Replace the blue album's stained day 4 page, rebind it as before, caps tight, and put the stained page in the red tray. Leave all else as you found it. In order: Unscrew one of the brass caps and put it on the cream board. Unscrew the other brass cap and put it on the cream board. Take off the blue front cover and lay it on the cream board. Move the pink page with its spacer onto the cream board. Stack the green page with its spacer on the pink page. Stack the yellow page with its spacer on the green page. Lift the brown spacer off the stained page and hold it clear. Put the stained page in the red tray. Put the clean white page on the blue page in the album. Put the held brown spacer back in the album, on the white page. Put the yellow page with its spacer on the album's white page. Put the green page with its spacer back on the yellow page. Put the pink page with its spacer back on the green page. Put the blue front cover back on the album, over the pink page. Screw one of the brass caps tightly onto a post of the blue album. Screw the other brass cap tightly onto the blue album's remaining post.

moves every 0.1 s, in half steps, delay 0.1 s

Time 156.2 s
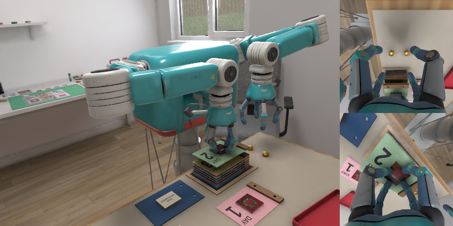C521 R530588410501600500579499561034t500477622i525500622m500524622r475500622e467533376 L567584439500600500599500487079t500546624i546500623m500454623r453500624e625521481

hold
R499496498t500502500i494500498r506500498
Ri493500498m500494498r507500498
R496494500t500504499i492500497m500492497r508500497
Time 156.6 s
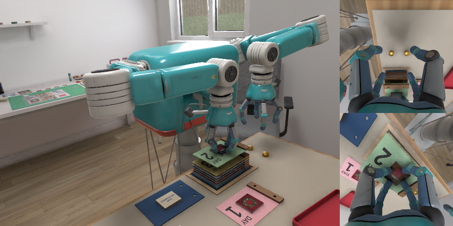C521 R530588410501600500579499561034t500476622i525500622m500524622r475500622e467533376 L567584439500600500599500487079t500546624i546500623m500454623r453500624e625521481

Rt500503499i493500498m500494498r507500498
R497496504t500501499i495500498m500495498r505500498
R500496504
R500494504
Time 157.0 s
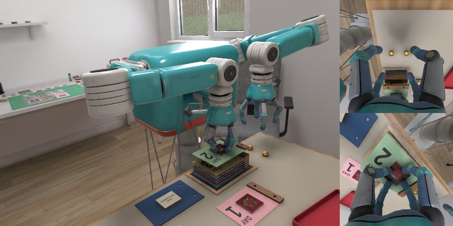C521 R530588410501600500579499561034t500476622i525500622m500524622r475500622e467533376 L567584439500600500599500487079t500546624i546500623m500454623r453500624e625521481

hold
R500494500t500502500i494500498m500494498r507500498
R500490500t500503499i492500497m500493497r508500497
R500488500t500504499i491500497m500492497r509500497
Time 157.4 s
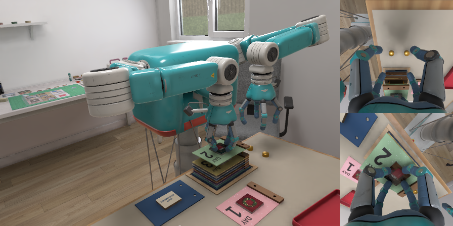C521 R530587410500600500579499561034t500476622i525500622m500524622r475500622e467532376 L567584439500600500599500487079t500546624i546500623m500454623r453500624e625521481

R498488501t500503499i493500498m500494498r507500498
R498486501t500501499i495500498m500495498r505500498
R499486503
R499486503
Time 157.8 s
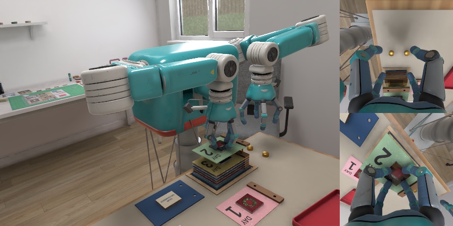C521 R530585410501600500579499561034t500476622i525500622m500524622r475500622e467531376 L567584439500600500599500487079t500546624i546500623m500454623r453500624e625521481

Rt500502500i494500498r506500498
Rt500503500i493500498m500494498r507500498
Rt500504499i492500497m500492497r508500497
Ri491500497r509500497
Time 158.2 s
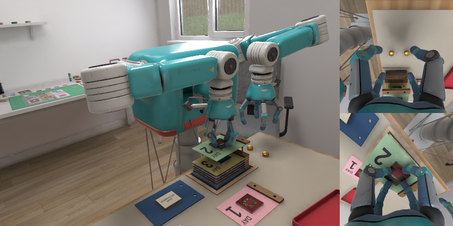C521 R530584410501600500579499561034t500476622i525500622m500524622r475500622e467530376 L567584439500600500599500487079t500546624i546500623m500454623r453500624e625521481

R500498500t500501499i495500498m500495498r505500498
R501494493
R505490482
R511490464t500502499i494500498r506500498
R515494444i493500498m500494498r507500498
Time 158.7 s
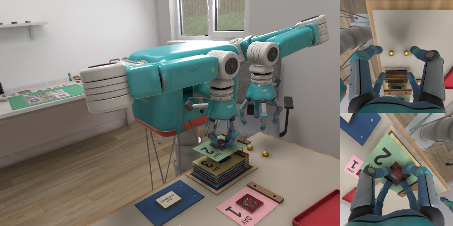C521 R530583408501600500579499561034t500476622i525500622m500524622r475500622e466530376 L567584439500600500599500487079t500546624i546500623m500454623r453500624e625521481

R519498429t500504499i492500497m500492497r508500497
R523502418498502501500i491500497r509500497
R524514420
R523530427e508514498
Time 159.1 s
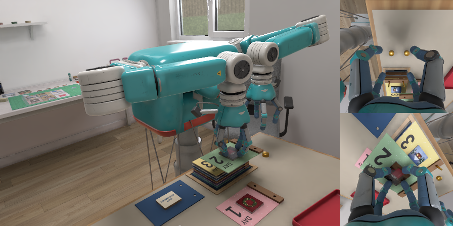C521 R535583392500600500580500560034t500476622i525500622m500524622r475500622e465532376 L567584439500600500599500487079t500546624i546500623m500454623r453500624e625521481

R520548435t500503499i493500498m500494498r507500497
R516560446t500502499i494500498m500495498r506500498
R510562460499500498500t500503499i493500498m500494498r507500498
R509556472t500501499i495500498m500495498r505500498
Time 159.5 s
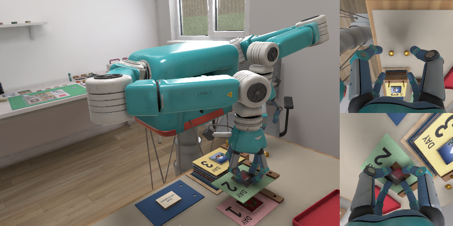C521 R539593377500600500580500560034t500476622i525500622m500524622r475500622e468537375 L567584439500600500599500487079t500546624i546500623m500454623r453500624e625521482

R505540487
R501526497
R500510500t500501500i494500498r506500498
Rt500502500i493500498m500495499r507500498
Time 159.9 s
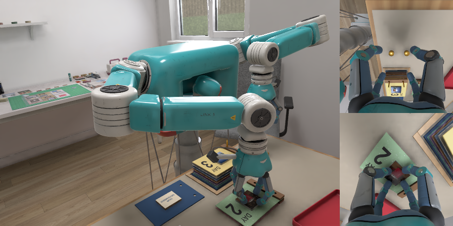C521 R540603373501600499580500560031t500477621i525500622m500522621r475500622e469543375 L567584439500600500599500487079t500546624i546500623m500454623r453500624e625521482

Ri492500497m500494498r508500497
Rt500502499i491500497r509500497
hold
R498500501t500497500i496500498m500498499r504500498
Rt500491502i503500500m500507501r496500500
R498496501t500487503i509500501m500512502r491500501
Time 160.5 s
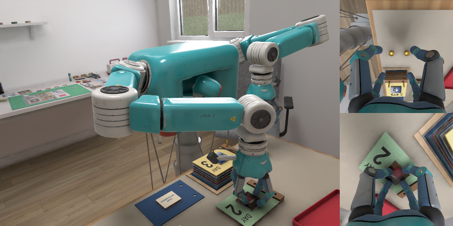C521 R541603373501600499580499560029t500479620i525500622m500522621r475500622e469543375 L567584439500600500599500487079t500546624i546500623m500454623r453500624e625521481

R498490501t500488502i510500501m500512502r489500501
R497480504t500491502i508500501r492500501
R496468511t500497500r496500500
R491452528i501500500m500502500
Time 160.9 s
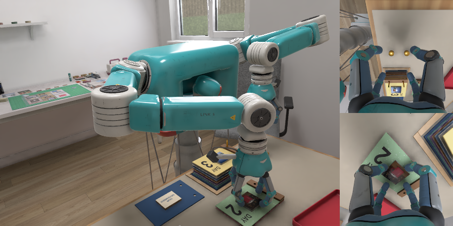C521 R540601373501600499580500560055t500465623i534500623m500533623r466500623e468541375 L567584439500600500599500487079t500546624i546500623m500454623r453500624e625521481

R486440549
R479444568
R474458579e487470502 Le500500500
R472468584
